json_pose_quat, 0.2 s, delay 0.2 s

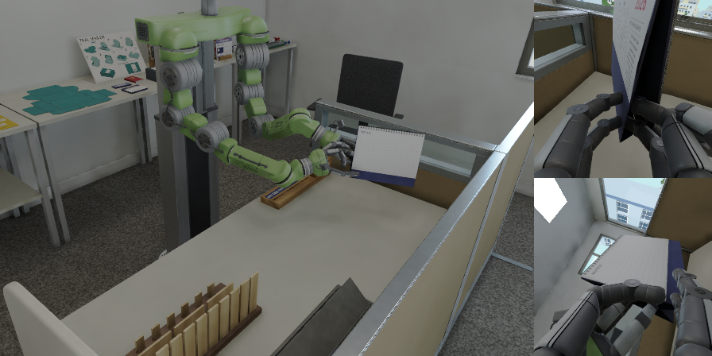R 655 53 281, 55 81 21, 39 -4 -92, 29, tips 18 29 102, 18 74 147, -18 76 146, -18 -18 147. L 658 118 237, 86 27 -43, 33 -94 9, 0, tips 18 5 145, 18 -6 145, -18 -6 145, -18 4 145. Base. Camera 1270 -1231 939, -53 70 -48, 78 62 4
{"right": {"position": [0.655, 0.053, 0.281], "rotation": [0.690, -0.625, 0.078, -0.356], "gripper": 0.029, "thumb": [0.018, 0.029, 0.102], "index": [0.018, 0.074, 0.147], "middle": [-0.018, 0.076, 0.146], "ring": [-0.018, -0.018, 0.147]}, "left": {"position": [0.658, 0.118, 0.237], "rotation": [0.054, -0.828, -0.167, -0.533], "gripper": 0.000, "thumb": [0.018, 0.005, 0.145], "index": [0.018, -0.006, 0.145], "middle": [-0.018, -0.006, 0.145], "ring": [-0.018, 0.004, 0.145]}, "base": [0.000, 0.000, 0.000]}

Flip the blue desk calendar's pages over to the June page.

{"right": {"position": [0.657, 0.055, 0.277], "rotation": [0.704, -0.625, 0.065, -0.331], "thumb": [0.018, 0.029, 0.103], "index": [0.018, 0.074, 0.146], "middle": [-0.018, 0.074, 0.146], "ring": [-0.018, -0.016, 0.147]}, "left": {"position": [0.659, 0.116, 0.241], "rotation": [0.056, -0.825, -0.169, -0.535], "thumb": [0.018, -0.015, 0.132], "index": [0.018, 0.030, 0.117], "middle": [-0.018, 0.029, 0.119], "ring": [-0.018, -0.030, 0.123]}}
